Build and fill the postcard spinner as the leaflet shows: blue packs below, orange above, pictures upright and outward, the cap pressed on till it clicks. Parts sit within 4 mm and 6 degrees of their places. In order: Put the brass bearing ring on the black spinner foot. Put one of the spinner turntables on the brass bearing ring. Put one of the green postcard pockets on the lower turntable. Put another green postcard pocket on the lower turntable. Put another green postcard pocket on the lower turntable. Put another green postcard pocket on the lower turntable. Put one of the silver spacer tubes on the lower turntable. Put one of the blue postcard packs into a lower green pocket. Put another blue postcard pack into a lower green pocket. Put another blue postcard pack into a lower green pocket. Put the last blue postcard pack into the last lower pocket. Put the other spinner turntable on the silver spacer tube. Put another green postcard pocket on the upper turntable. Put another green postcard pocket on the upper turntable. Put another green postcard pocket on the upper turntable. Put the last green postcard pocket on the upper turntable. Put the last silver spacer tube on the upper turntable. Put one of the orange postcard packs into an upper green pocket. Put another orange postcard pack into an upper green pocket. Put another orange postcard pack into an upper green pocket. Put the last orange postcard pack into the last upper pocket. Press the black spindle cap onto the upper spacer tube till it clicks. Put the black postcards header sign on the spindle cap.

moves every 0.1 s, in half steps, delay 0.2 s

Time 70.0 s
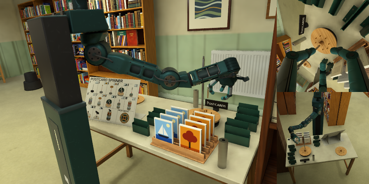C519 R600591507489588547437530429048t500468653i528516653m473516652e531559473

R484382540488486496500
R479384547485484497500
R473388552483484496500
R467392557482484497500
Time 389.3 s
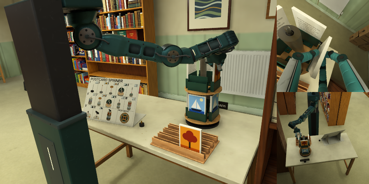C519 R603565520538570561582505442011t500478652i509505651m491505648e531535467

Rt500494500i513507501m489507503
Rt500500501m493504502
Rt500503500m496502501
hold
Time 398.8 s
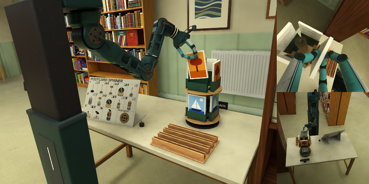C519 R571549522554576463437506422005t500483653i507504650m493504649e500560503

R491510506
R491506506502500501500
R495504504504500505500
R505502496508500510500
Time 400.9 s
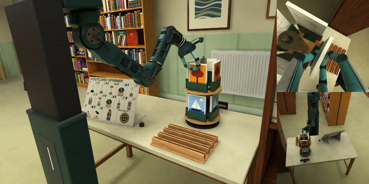C519 R573564519543586473438507422005t500483653i507504650m493504649e502564494

R505500496500492500500i487491491m510492493
R504500498i488491491m510492493
Ri488491491m510492493
Ri488491491m510492493
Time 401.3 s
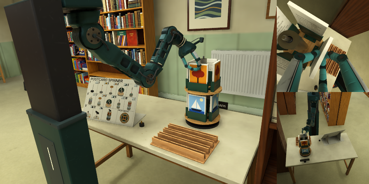C519 R574564518545586475442507419005t500483653i506504650m493504649e502565493

Ri488491491m510492493
Rt500514494i491493494m507494495
Rt500505498i497498498m503498498
Rt500499500i501500500m499500500
Rt500499500i501501500m499501500
Rt500498500i502501500m498501500
Rt500498499i502501500m498501500
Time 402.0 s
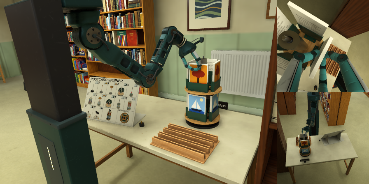C519 R574564518545586475442507419009t500480654i508505651m492505649e502565493

R500498500t500495499i507504500m494504501
Rt500491499i514508501m488507502
Rt500494500m488507503
R500500500t500498500i509505502
R500498500
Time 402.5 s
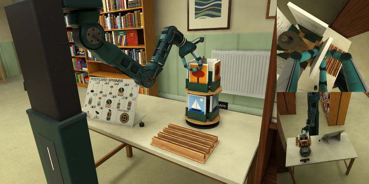C519 R574564518545586475442507419032t500472653i520512651m481511651e502565493

R500484500
R500464500m499501500
R500440500
R497424501t500498500i502501500m497502500
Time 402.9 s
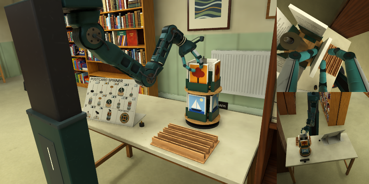C519 R574560518545586475442507419035t500473653i522513653m478512652e504563494

R488422504503500499500t500493500i507504500m493504500
R472436506506500499500
R445472511513498499500
R419512518517496499500
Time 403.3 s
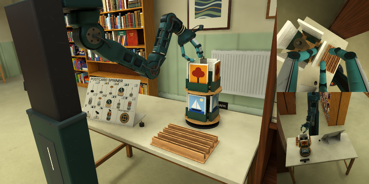C519 R572545519545586477442509419046t500468653i527516653m473516652e508554498

R403546520518492502500
R397566518516488506500
R398580516511484509500
R402588514507480512500
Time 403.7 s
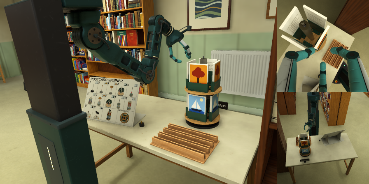C519 R553552523546588490446519418050t500466653i529517653m471517652e498566497

R404588511503478514500
R404586511500478514500
R401584511498478518500
R400580510498480521500
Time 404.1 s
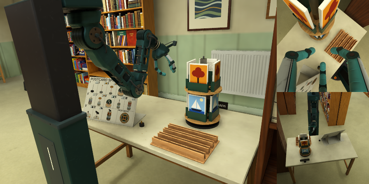C519 R532570526539592499458517411050t500466653i529517653m471517652e482580490

R399576507499482523500
R398574502498484525500
R400574496496486528500
R405576492495488530500
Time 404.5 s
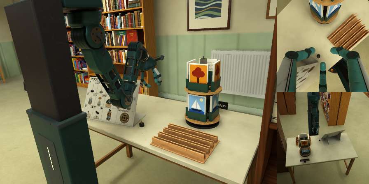C519 R510587527524597502469510406050t500466653i529517653m471517652e469588480

R427588502497490527500
R454602515497490522500
R477614523497492515500
R491616525499494509500
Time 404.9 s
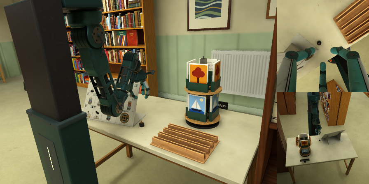C519 R494606528506600500475502403050t500466653i529517653m471517652e459592470

R498598518501496506500
R502576508
R502566504
R502560504
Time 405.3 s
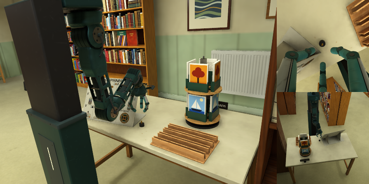C519 R492628532500600499478499402050t500466653i529517653m471517652e455593463

R501536503
R502512501
hold
R500500500
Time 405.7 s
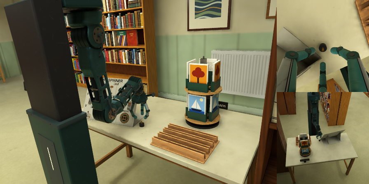C519 R493635532501600500478500402050t500466653i529517653m471517652e454593461

R500502500
R500514500501500503500
R501526498
R499540497
R498548499t500504500i497498500m502499500
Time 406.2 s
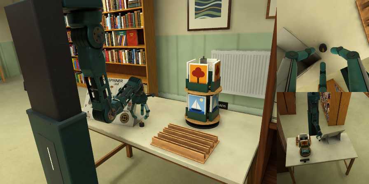C519 R493637532500600500478500402050t500466653i529517653m471517652e453593461

R498546499t500506500i495497500m504498500
R500536500
R502524501m504498500
R502514501t500504499i496498499m504498499
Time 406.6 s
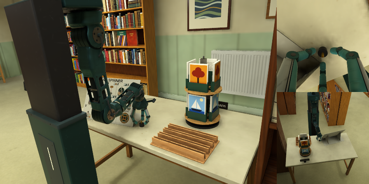C519 R492646532499600500478500402044t500471653i526515653m473515652e453594460

R500506500t500501500i499499500m502499500
R500502500
Rt500499500
hold
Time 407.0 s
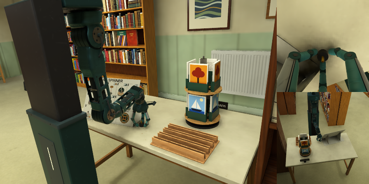C519 R492649532499600500478500402037t500474652i523513652m477513652e453594460

Rt500503500i497499500m502499500
R500500500t500505500i496497500m504498500
R500502500
Rt500505500i495497500m504498500
Rt500505500i495497500m504498500
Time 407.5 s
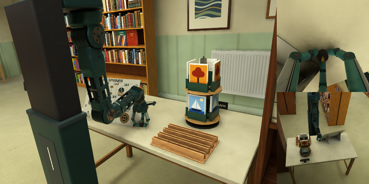C519 R493649532500600500478500402029t500477652i520512653m480512652e453594460

Rt500500499i499500500m501499500
Rt500508496i490494494m510494495
Rt500516492i480489488m519489489
Rt500522489i473485482m526485483
Ri475485484
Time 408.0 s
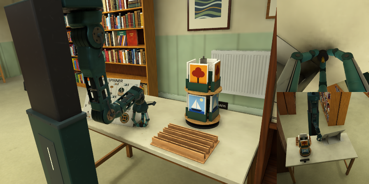C519 R492649532500600500478500402026t500479652i518511652m481511652e453594460

hold
Rt500519490
hold
R500496500
R500484500
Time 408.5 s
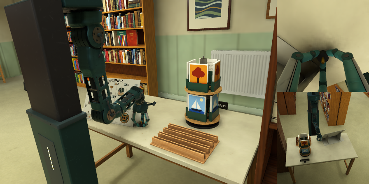C519 R492649532499600500478500402024t500481651i517510651m481511652e453594460

R500466500
R503440502
R510420507
R526406515497504501500
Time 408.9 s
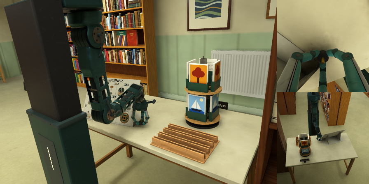C519 R493640532500600501478500402024t500481651i517510651m481511651e453593460

R543400522496508502500
R558398529496510502500
R566402531496510502500
R569404529497508501500
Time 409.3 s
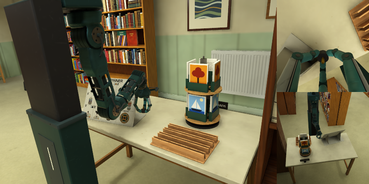C519 R501621536499600499474499404024t500481651i517510651m481511651e461591471

R572404526497508501500
R571404523498510499500
R572404521498510499500
R573404517498508499500
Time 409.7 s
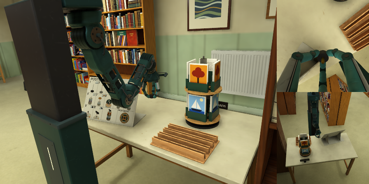C519 R517599542499600498466497406024t500481651i517510651m481511651e477583487

R575404514498506499500
R576404512500508500500i475487485
R575404509501508498500
R575404506501506498500
